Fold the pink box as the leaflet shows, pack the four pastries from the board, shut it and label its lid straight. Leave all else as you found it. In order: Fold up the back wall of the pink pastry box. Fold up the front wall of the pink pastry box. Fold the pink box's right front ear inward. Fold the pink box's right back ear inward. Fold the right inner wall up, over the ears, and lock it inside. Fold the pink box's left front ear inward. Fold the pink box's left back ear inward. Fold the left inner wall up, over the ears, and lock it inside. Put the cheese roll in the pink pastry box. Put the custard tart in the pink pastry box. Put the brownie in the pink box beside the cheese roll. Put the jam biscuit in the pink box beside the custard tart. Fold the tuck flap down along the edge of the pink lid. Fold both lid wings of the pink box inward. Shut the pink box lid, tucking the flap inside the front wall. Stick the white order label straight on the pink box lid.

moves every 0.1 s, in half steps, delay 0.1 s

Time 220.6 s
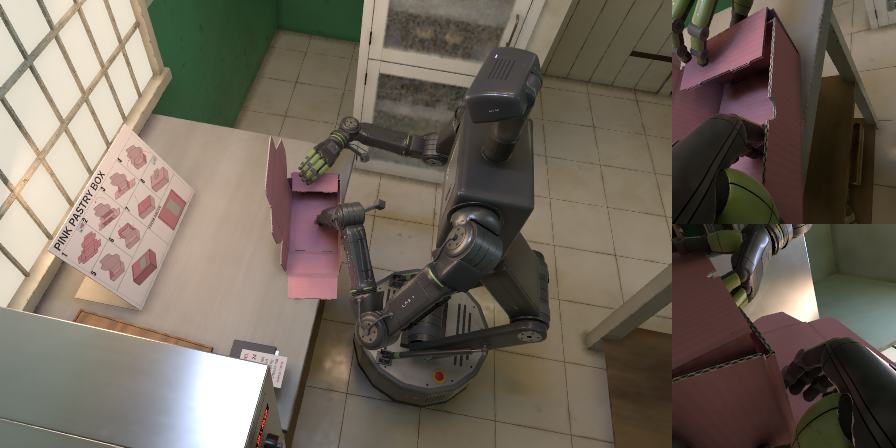C556 R494801502430552451499431428051t515511625i522572624m504582626r488582621l472584609e597799534 L516812461505599490549489414096t515512623i521396625m505398626r487393622l472396603e541789376

Ri500498500 L510508507497474496500m499502501
Ri500500501 L510506507496476498500m499500501
Ri500502501 L510504507496476498500m499498501
Ri499503501 L505496507496476498500m500497501
Ri499504500 L496474503499478497500m500495500
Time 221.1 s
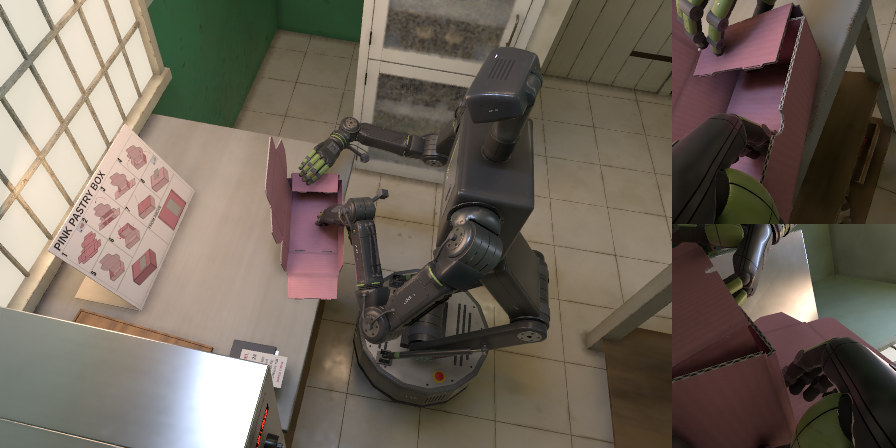C556 R494801503430552451500431428052t515511625i522575625m504582626r488582621l472584609e597799534 L518812464508599491568489428096t515512623i521396625m504399627r487393622l472396603e544792382

Ri499504500 L490446497501482498500m500495500
R501498498i500504500 L491416491500490500500m500497499
Ri500504500 L492406480503494499500t500499500i500501500r500503500l500501501
L486418466513492493500t500492502i500504501m500502499
Ri500502500 L479442453522486488500t500496501i500502500m500504499r500504500l500502501e493484456
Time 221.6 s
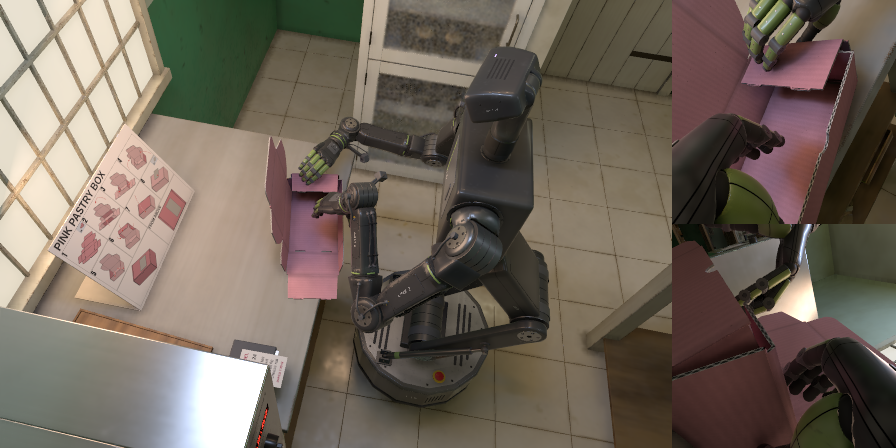C556 R494801503430552451500431428055t515512625i521581625m504582626r488582621l472584609e597799534 L515792460511599497576490435096t515510624i521400626m504395626r487396622l472397603e537788386

Ri500502500 L476464450526484489500r500503500l500502501e511492438
L476478450528482489500t500493501i500497499m501500500r500505500l500503502
L476486450526482489500t500498500i500494498m500502500r500500499l499500500
L475486452526482489500t500496500i500498499m500505500r500504500l500502501
Ri500499500 L476486454528484489500i500498499r500504500l500503502
